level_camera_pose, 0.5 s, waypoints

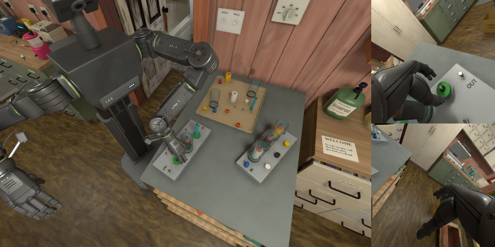R -402 477 110, 0 100 0, 75 0 -67, 81, tips 13 -10 103, 18 89 104, 3 90 105, -11 90 102, -24 88 86. L -67 711 317, 0 100 0, -75 0 66, 48, tips 13 -9 105, 20 -69 105, 5 -70 106, -8 -34 55, -18 -33 50. Base. Camera 1651, -3 81 58, 100 4 0
R399619277500600500575500433081t500500500i500500500m500500500r500500500l500500500 L483678329500600500425500566048t500500500i500500500m500500500r500500500l500500500 B500500500

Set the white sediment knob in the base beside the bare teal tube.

L496652341500600500415500552049i500501500
